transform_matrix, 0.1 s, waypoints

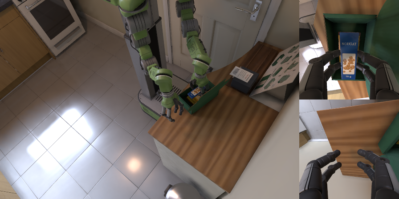R 440 -390 934, 33 -17 -93, 7 98 -16, 42, tips 18 -29 146, 18 29 147, -18 29 147, -18 -29 147. L 442 -156 898, 0 0 -100, 97 -24 0, 37, tips 18 26 146, 18 -27 146, -18 -27 146, -18 26 146. Base. Camera 773 -762 1962, -42 31 -85, 75 64 -14
right matrix: -0.942 0.068 0.329 0.440 0.010 0.985 -0.174 -0.390 -0.335 -0.160 -0.928 0.934; gripper: 0.042; thumb: 0.018 -0.029 0.146; index: 0.018 0.029 0.147; middle: -0.018 0.029 0.147; ring: -0.018 -0.029 0.147
left matrix: 0.244 0.970 -0.004 0.442 0.970 -0.244 0.000 -0.156 0.000 -0.004 -1.000 0.898; gripper: 0.037; thumb: 0.018 0.026 0.146; index: 0.018 -0.027 0.146; middle: -0.018 -0.027 0.146; ring: -0.018 0.026 0.146
base: 0.000 0.000 0.000

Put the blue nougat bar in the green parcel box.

right matrix: -0.943 0.065 0.327 0.441 0.008 0.985 -0.171 -0.391 -0.333 -0.158 -0.929 0.933; middle: -0.018 0.029 0.146
left matrix: 0.244 0.970 -0.004 0.443 0.970 -0.244 0.000 -0.157 -0.001 -0.004 -1.000 0.896; gripper: 0.023; thumb: 0.018 0.014 0.143; index: 0.018 -0.011 0.142; middle: -0.018 -0.009 0.141; ring: -0.018 0.009 0.141
base: 0.000 0.001 0.000
